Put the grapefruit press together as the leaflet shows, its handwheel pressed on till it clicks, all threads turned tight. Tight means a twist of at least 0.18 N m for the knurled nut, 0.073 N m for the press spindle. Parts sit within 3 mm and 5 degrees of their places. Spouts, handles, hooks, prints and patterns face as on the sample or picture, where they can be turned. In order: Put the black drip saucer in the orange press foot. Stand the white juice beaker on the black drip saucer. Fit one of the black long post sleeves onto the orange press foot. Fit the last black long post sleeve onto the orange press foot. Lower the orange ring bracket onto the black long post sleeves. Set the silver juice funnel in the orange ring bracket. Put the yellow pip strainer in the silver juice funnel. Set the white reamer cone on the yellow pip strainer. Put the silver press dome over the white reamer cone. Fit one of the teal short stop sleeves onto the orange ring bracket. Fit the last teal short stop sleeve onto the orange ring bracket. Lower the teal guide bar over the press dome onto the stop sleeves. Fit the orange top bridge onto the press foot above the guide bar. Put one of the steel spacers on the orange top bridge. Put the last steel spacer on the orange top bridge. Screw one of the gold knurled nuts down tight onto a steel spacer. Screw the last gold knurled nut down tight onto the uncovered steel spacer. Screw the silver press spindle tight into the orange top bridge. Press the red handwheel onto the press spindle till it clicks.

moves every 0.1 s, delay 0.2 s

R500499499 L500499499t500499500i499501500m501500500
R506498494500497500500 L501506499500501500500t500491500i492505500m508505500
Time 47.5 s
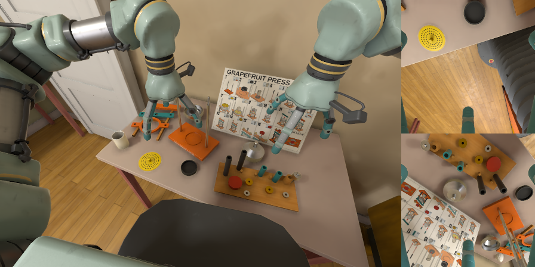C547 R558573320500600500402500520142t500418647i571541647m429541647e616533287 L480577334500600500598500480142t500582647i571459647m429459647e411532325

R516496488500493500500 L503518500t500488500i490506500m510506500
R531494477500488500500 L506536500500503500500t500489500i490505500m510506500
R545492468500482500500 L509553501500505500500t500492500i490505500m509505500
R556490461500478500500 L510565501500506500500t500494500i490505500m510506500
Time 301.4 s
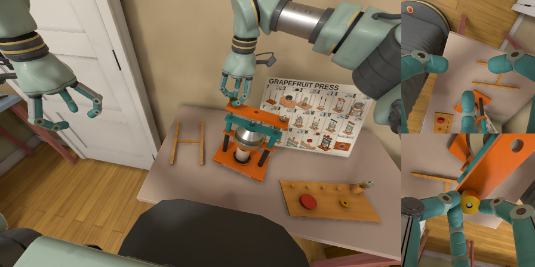C547 R528576358500600501464501407020t500482646i508518645m490488637e577525307 L426565323500600500437500578049t500533633i528484634m472484634e371531286

hold
Rt500505498i497488497m498508504
Rt500500501i498500500m500499500
Rt500498500i500501500m499500500
Rt500497500i502501500m498502500
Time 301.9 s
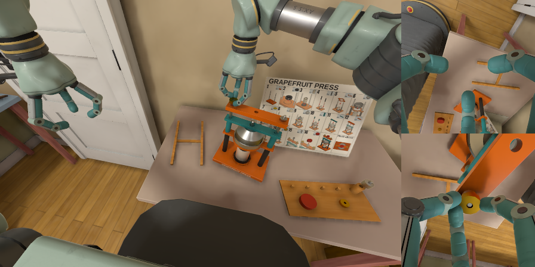C547 R528575358500600501464501407020t500482646i511518646m489489638e577525306 L426565323500600500437500578049t500533633i528484634m472484634e371531286

Rt500497500i504501500m497503501
Rt500493500i508501500m490512504
R500500498500489500500t500495500i509498501m487521508
R500499498500471500500i509496501m484524509
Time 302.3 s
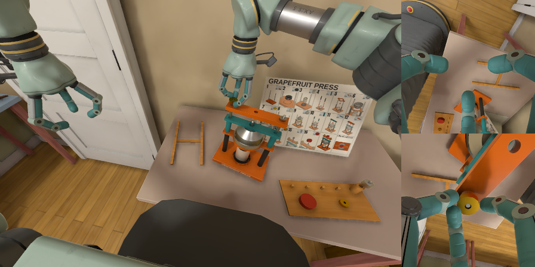C547 R528576358500600501464500407025t500479646i511519646m487487637e577525307 L426565323500600500437500578049t500533633i528484634m472484634e371531286

R500500498500454499500i506495501m488528508
R501498498500444500500m496514503
R501499498500451500500i502498500m503503501
R501498498500469500500m505496500
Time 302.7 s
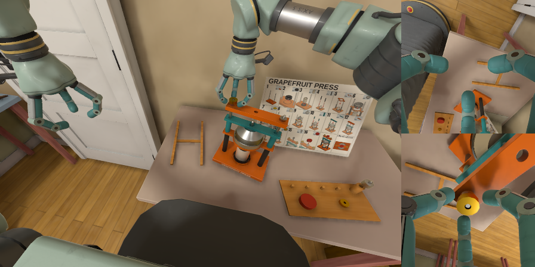C547 R528576358500600500481500402037t500473646i521516646m474508645e577524306 L426565323500600500437500578049t500533633i528484634m472484634e371531286

R502499499
hold
hold
hold
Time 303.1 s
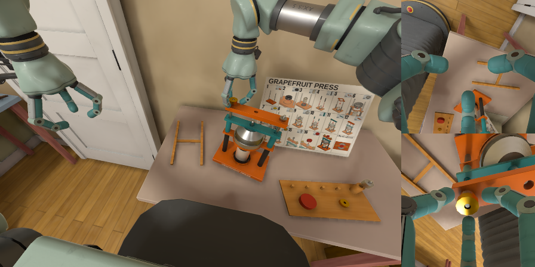C547 R528576358500600500532500405039t500473646i523514647m476515647e576522306 L426565323500600500437500578049t500533633i528484634m472484634e371531286

Rt500504500i496497500m505497500
R500499499
Rt500504500i496497500m505497499
R500500499500502500500t500504500i495498500m505497499
R501499498500511500500t500504500i496498500
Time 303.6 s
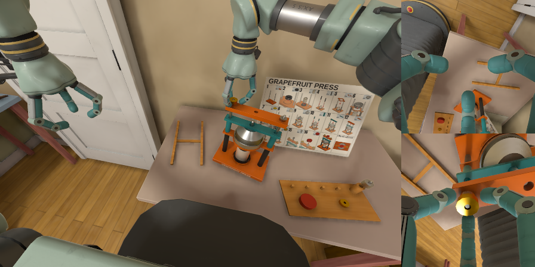C547 R528576358500600500532500405032t500476646i521512647m479512647e576523306 L426565323500600500437500578049t500533633i528484634m472484634e371531286

R501499498500521500500t500501500i498499499m502498499
R501499498501529500500t500505498i492495496m508495496e499508503
R501499499501532500500t500511494i484492491m516490491
R501499499500533500500t500515493i480490489m519488489
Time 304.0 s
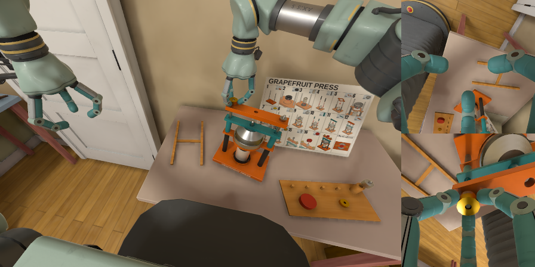C547 R528576358500600500526500404026t500479647i518510647m482511647e576523306 L426565323500600500437500578049t500533633i528484634m472484634e371531286

R501498499500531501500t500513493i480492489
R501498499500522501500t500512494m516486489
Ri479495489m514484489
R501498498500504500500m513483490
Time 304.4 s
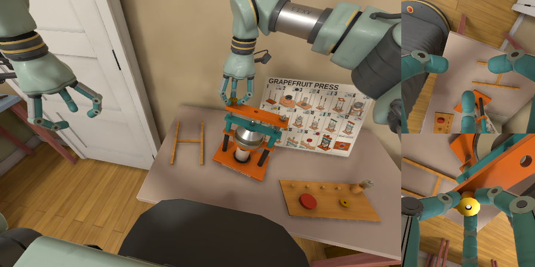C547 R528576358500600500486500401022t500481645i518506646m486513646e576525307 L426565323500600500437500578049t500533633i528484634m472484634e371531286

Ri478497490m513482490
hold
Ri477498490m512481490
hold
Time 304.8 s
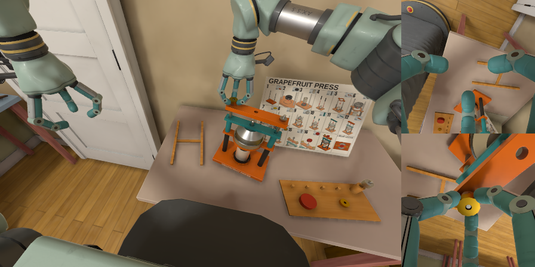C547 R528576358500600500476500403022t500481645i518506645m486513645e577525307 L426565323500600500437500578049t500533633i528484634m472484634e371531286

hold
Ri477498490m513482490
R502497499
hold
Ri477498489m513481489
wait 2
R501498499t500507497i489497495m508492495
Rt500501500i500499500m501501500
Rt500499500i501500500m499501500
Rt500497500i502501500m498501500
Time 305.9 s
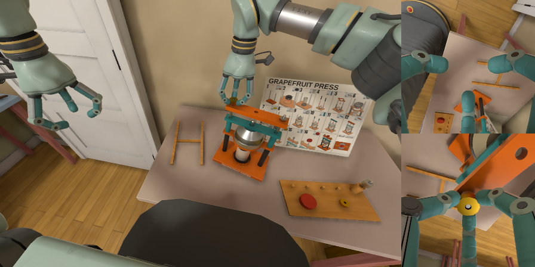C547 R528576358500600500476500403023t500481645i517509646m484511646e577525307 L426565323500600500437500578049t500533633i528484634m472484634e371531286

Rt500496500i503502500m497501500
Rt500494500i505503500m494501500
Ri504504500
Rt500497501i503503500
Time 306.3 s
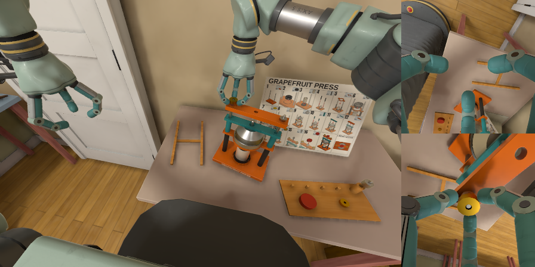C547 R528576358500600500476500403030t500477646i520510646m481514646e576525307 L426565323500600500437500578049t500533633i528484634m472484634e371531286

Rm498500500
hold
Rt500499500m499500500
R501499498
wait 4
R502486498t500493500i506504500m494503500
R505475497500498500500
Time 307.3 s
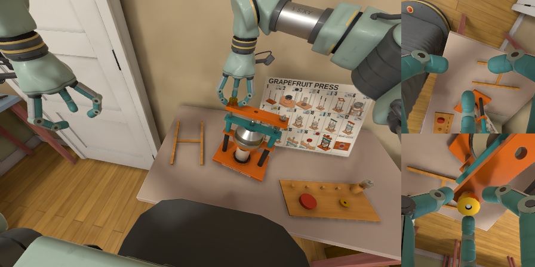C547 R528576358500600500476500403040t500472646i524514646m476514646e577525307 L426565323500600500437500578049t500533633i528484634m472484634e371531286

R521469490501489500500t500495500
R539474483500479500500
R558484475500470500500
R568492472500465500500
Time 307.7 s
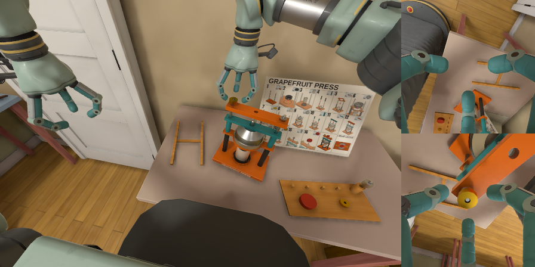C547 R529570357500600500479500402052t500466647i529517646m471517646e577521305 L426565323500600500437500578049t500533633i528484634m472484634e371531286

R572499470500463500500
R571503470500462500500
R569510469500463500500
R566517468500465500500
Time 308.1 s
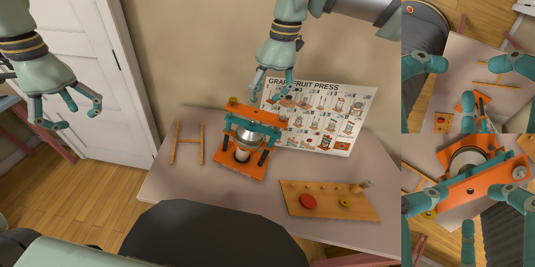C547 R550566349500600501516501401053t500465647i530517646m470517646e596517296 L426565323500600500437500578049t500533633i528484634m472484634e371531286

R563527466500468499500
R559535466500472499500
R554543466499475499500
R549549467499478500500
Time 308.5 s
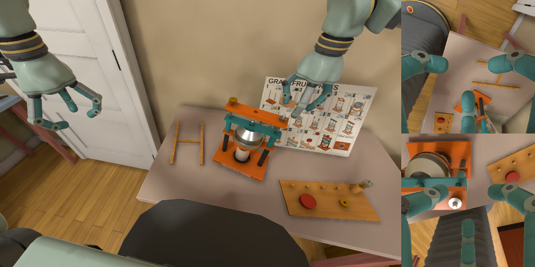C547 R572571339500600501554501416053t500465647i530517646m470517646e616520283 L426565323500600500437500578049t500533633i528484634m472484634e371531286

R545552468500480500500
R543554468500482500500
R543554468500482500500
R543554468500482500500
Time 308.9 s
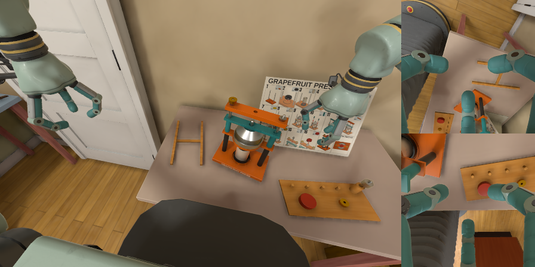C547 R589587328500600500575500434053t500465647i530517646m470517646e630529270 L425565323500600500437500578049t500533633i528484634m472484634e370531286

R543554468500482500500
R543554468500482500500
R543554468500482499500
R542554468500482500500
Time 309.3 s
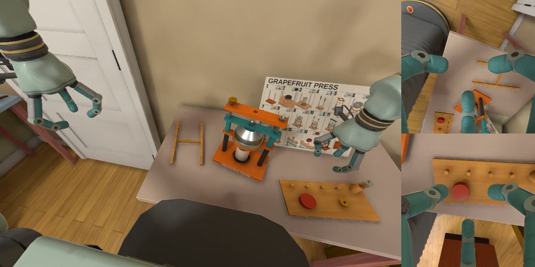C547 R602604319500600500586501449053t500465647i530517646m470517646e639540257 L426565323500600500437500578049t500533633i528484634m472484634e370531286

R541552469500482500500
R539548471500484500500
R533537475500489499500
R526526480500494499500
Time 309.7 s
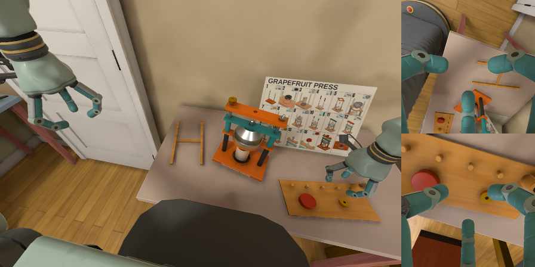C547 R618625308499600500596501471053t500465647i530517646m470517646e644548244 L426565323500600500437500578049t500533633i528484634m472484634e370531287

R515513488
R507505494501499500500
hold
hold
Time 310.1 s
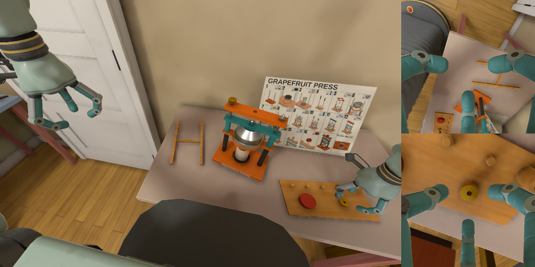C547 R628636301500600500598500481053t500465647i530517646m470517646e645553237 L425565323500600500437500578049t500533633i528484634m472484634e370531287

R499498500500500500500
hold
R499502500t500505500i496498500m504498500
R499509500
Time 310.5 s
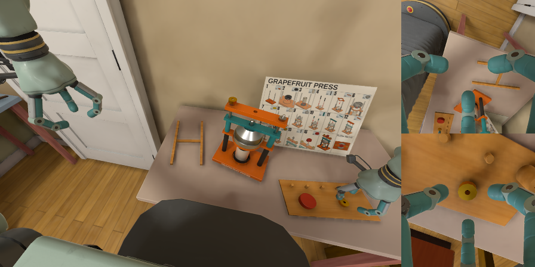C547 R628636301500600500598500482053t500465647i530517646m470517646e645553236 L426565323500600500437500578049t500533633i528484634m472484634e370531287

R499516499t500505500i496498500m504498500
R499520499t500505500i496498500m504498500
R499518499t500505500i496498500m504498500
R499512500t500505500i496498500m504498500
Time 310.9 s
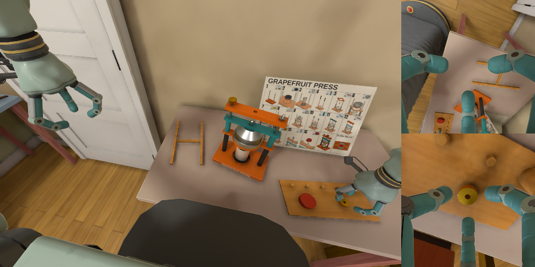C547 R628640301500600500598500481044t500471646i526515646m474515646e645554237 L426565323500600500437500578049t500533633i528484634m472484634e370531287

R500506499t500505500i496498500m504497500
R500502499t500505500i496498500m504497500
R500501499t500505500i496497500m504497500
Rt500505500i496497500m504498500
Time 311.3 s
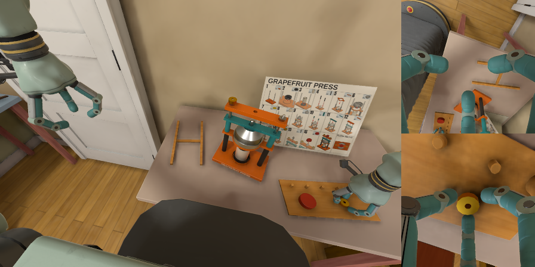C547 R628644301500600500598500481034t500477646i522513646m478513646e645555239 L426565323500600500437500578049t500533633i528484634m472484634e370531287

Rt500499500i496497500m504498500
Rt500501500i500499500m501500500
Rt500506498i494497497m507496497
Rt500512495i488494494m513493493
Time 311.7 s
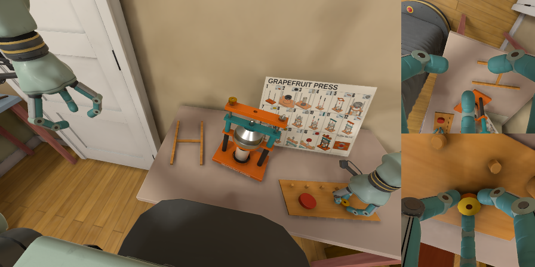C547 R628644301500600500598500481026t500480647i519511647m481511647e645556239 L426565323500600500437500578049t500533633i528484634m472484634e371531287

Rt500514493i484491491m517490490
Rt500512494m516490491
R498499499
Ri484492492
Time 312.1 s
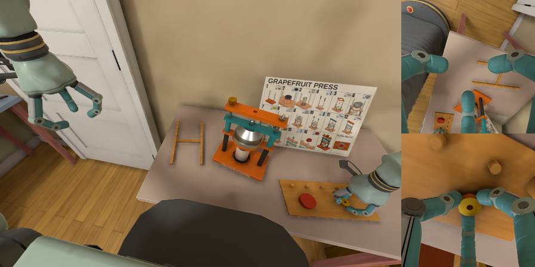C547 R628644301500600500598500481022t500483646i518510646m483510646e645556239 L426565323500600500437500578049t500533633i528484634m472484634e370531287

hold
hold
hold
R498486500500499500500
R496473503500497500500
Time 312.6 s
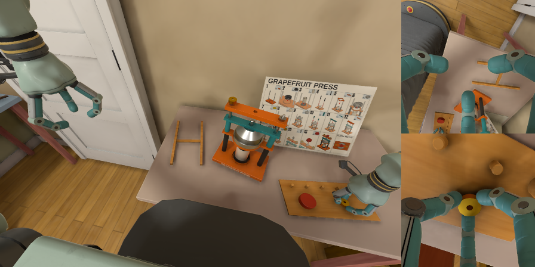C547 R628645301500600500598500481022t500483646i518510646m482510646e645556239 L426565323500600500437500578049t500533633i528484634m472484634e370531287

R487457512500489500500
R477448521500480500500
R465443527500471500500
R458442528500467500500e490471535
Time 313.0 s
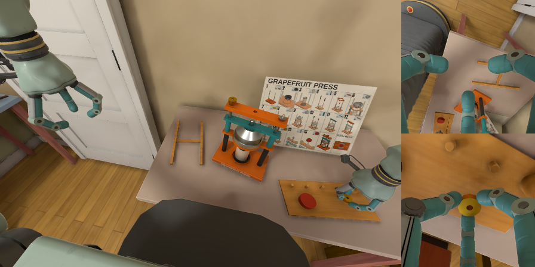C547 R625636303500600500599500488022t500483646i517510646m482510646e645554238 L425565323500600500437500578049t500533633i528484634m472484634e370531287

R453442524500464500500
R450442520500463500500
R449442518500462500500
R449443518500463500500
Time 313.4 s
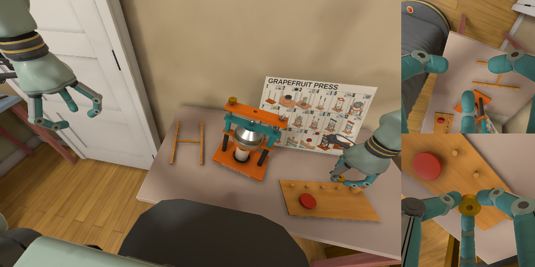C547 R612617312500600500597500526022t500483646i517510646m482510646e642545248 L426565323500600500437500578049t500533633i528484634m472484634e370531287

R449443520500464500500
R450444522500465500500
R450444525500467500500
R451445526500468500500
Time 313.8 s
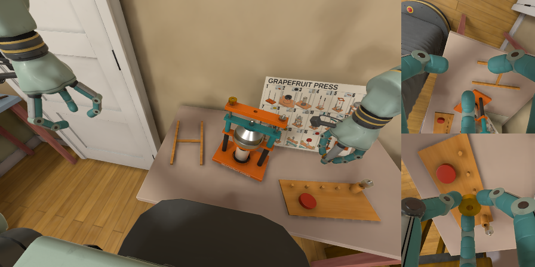C547 R595598319500600500577500564022t500483646i517510646m482510646e636533259 L426565323500600500437500578049t500533633i528484634m472484634e371531287

R451446529500469500500i484493492m516492492
R452447530500470500500
R454448530500472500500
R458452528500474500500
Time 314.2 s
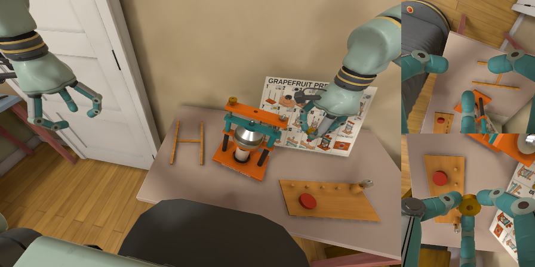C547 R578579328500600500547500588022t500483646i517510646m482510646e625521272 L426565323500600500437500578049t500533633i528484634m472484634e371531287

R467468522501480500500
R477485515501486500500
R488498507501492500500
R496501502
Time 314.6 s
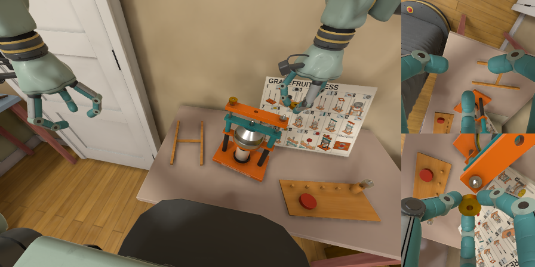C547 R565565337500600500521500598022t500483646i517510646m482510646e610510282 L426565323500600500437500578049t500533633i528484634m472484634e371531286

hold
hold
hold
hold
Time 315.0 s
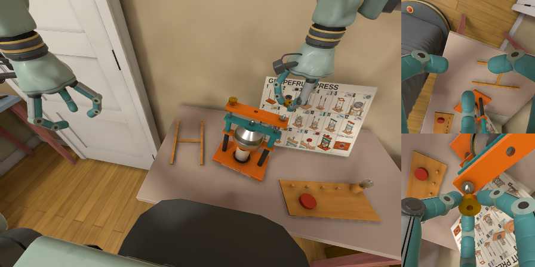C547 R562566339500600501516499599022t500483646i517510646m482510646e607510284 L426565323500600500437500578049t500533633i528484634m472484634e371531286

hold
hold
R503499498
hold
hold
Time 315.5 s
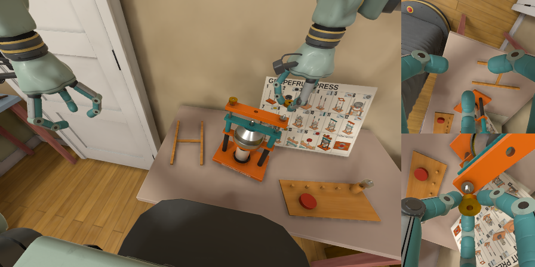C547 R562566339500600501516499599022t500483646i517510646m482510646e607510284 L426565323500600500437500578049t500533633i528484634m472484634e371531286

hold
hold
R500508498
R500516497
R501521497
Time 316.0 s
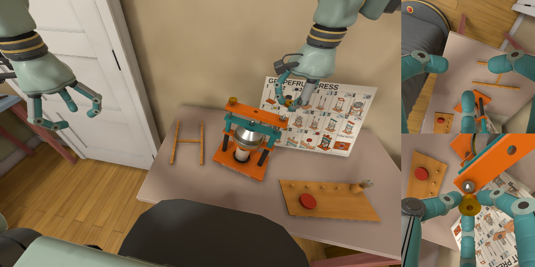C547 R563566339500600501516499599022t500483646i517510646m482510646e608510284 L426565323500600500437500578049t500533633i528484634m472484634e371531286

R501518497
R501514498
R500510498
R500506498
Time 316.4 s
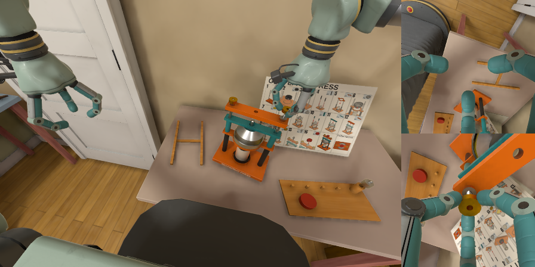C547 R563572338500600501516499599022t500483646i517510646m482510646e609513285 L426565323500600500437500578049t500533633i528484634m472484634e371531286

Rt500511495m517492492
hold
hold
R501499499499524500500
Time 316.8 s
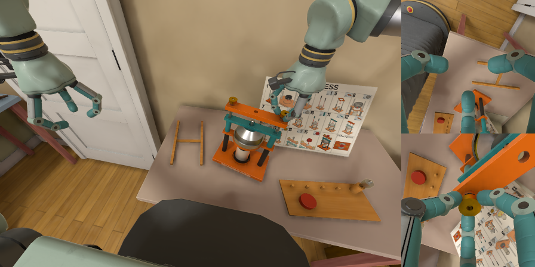C547 R562575338500600501516499599022t500483646i517510646m482510646e610515285 L426565323500600500437500578049t500533633i528484634m472484634e371531286

R500499499499548500500
R500499499500567500500
R500499499500572500500
R500499500500573500500
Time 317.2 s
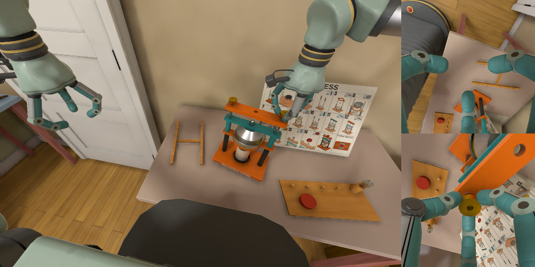C547 R562575338500600500536500593022t500483646i518510646m483511646e610515286 L426565323500600500437500578049t500533633i528484634m472484634e371531286

R500499500500573500500
R501499500500573500500
R501499500500573500500i482494492m516490491
R501499500500573500500
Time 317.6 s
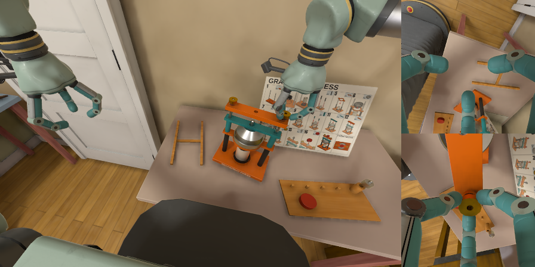C547 R562575338500600499594500535022t500483646i518509646m483511646e610517286 L426565323500600500437500578049t500533633i528484634m472484634e371531286

R501499499500574500500
R502499499500574500500
R502499499500574500500
R502499499500573500500
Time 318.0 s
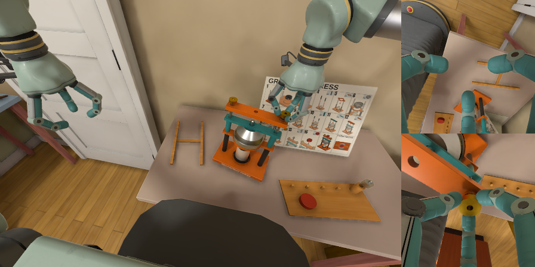C547 R562575339500600499588500453022t500483646i518510646m483511646e610519287 L426565323500600500437500578049t500533633i528484634m472484634e371531286

R502499499500573500500
R502499498500573500500t500510495i482495491m516490491
R502499498499573500500
R502499498499573500500
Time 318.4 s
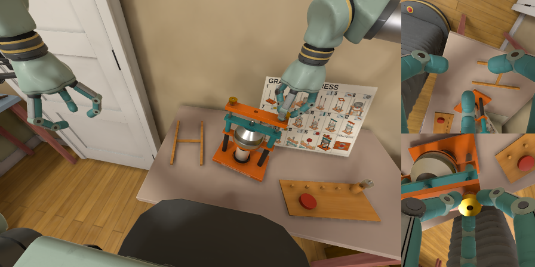C547 R563575339499600499523500403022t500483646i518510646m483511646e611521288 L426565323500600500437500578049t500533633i528484634m472484634e371531286

R501499498499574500500
R501499497500574500500
R501499497500573499500
R501499497500573500500
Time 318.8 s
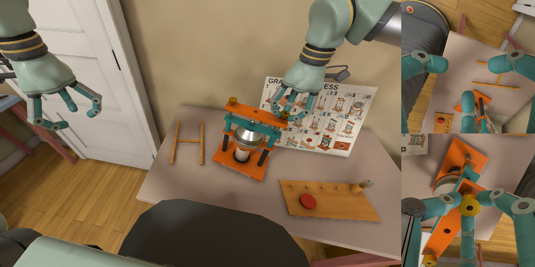C547 R563575339499600499442499418022t500483646i517511646m482510646e612524288 L426565323500600500437500578049t500533633i528484634m472484634e371531286

R500499497500573500500
R500499497500574500500i484493492m518492491
R500498498500573500500
R500499498499573500500e498516507
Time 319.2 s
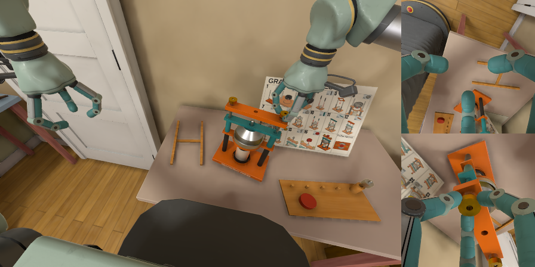C547 R563575339499600500401499490022t500483646i516511646m482509646e613528289 L426565323500600500437500578049t500533633i528484634m472484634e371531286

R500499498499573500500
R500499498500574500500
R500498498500570500500
R500498498500550500500e497514506
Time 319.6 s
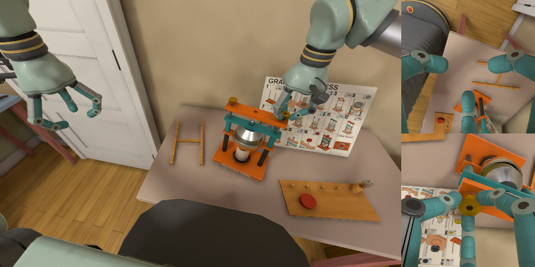C547 R563575338500600500427500568022t500483646i517510646m482510646e613533291 L426565323500600500437500578049t500533633i528484634m472484634e371531286

R500499498500527500500
hold
hold
hold
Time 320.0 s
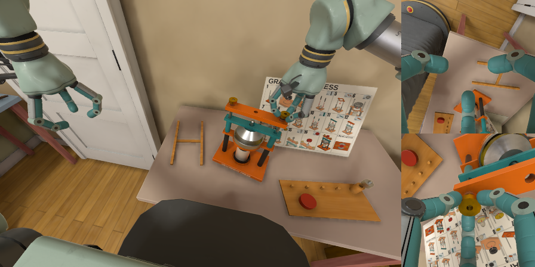C547 R563575338500600500482500598022t500483646i517510646m482510646e612537292 L426565323500600500437500578049t500533633i528484634m472484634e371531286

Rt500508497i487495494m513493494
R501498499500499500500t500503499i496498498m505498498
Rt500499500i501500500m499500500
R501499499500495500500t500498500i502501500m498501500
R501499499500476500500t500497500i502502500m498501500
